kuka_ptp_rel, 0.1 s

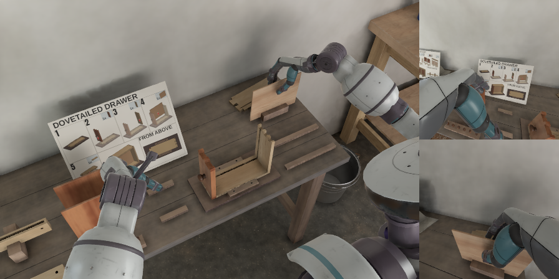R joints 68 39 -29 92 57 -66 35, 857 -225 155, 3 47 -88, 100 -1 3, 29, tips 22 33 153, 30 82 154, 6 82 154. L joints 105 97 -68 130 76 -59 79, 588 414 348, 21 -46 -86, -87 -49 5, 109, tips 21 7 153, 30 -123 155, 6 -123 154. Torso joints 451. Base. Camera -43 493 1266, 56 -26 -79, -46 -89 -3

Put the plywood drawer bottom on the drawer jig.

R: GRIP(22.1)
R: SET_index({index_x 0.0, index_y -2.0, index_z 0.1})
R: SET_middle({middle_x 0.0, middle_y -2.1, middle_z 0.0})
L: GRIP(109.4)
